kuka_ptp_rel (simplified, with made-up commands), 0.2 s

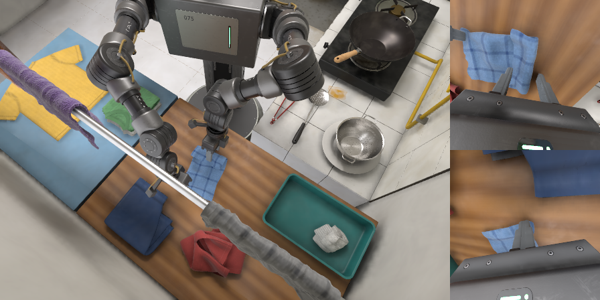R joints 107 -6 -131 65 -44 28 5, 643 11 796, 12 18 -98, -22 -96 -20, 0. L joints 119 10 -126 119 -50 -3 -92, 489 92 814, 25 -7 -97, -93 27 -26, 50. Torso joints 577. Base. Camera 841 224 1751, -37 -9 -93, -22 98 -1

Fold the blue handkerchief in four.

L: PTP_REL {A1 0.51, A2 0.14, A3 0.37, A4 1.74, A5 -0.33, A6 -0.47, A7 1.35}
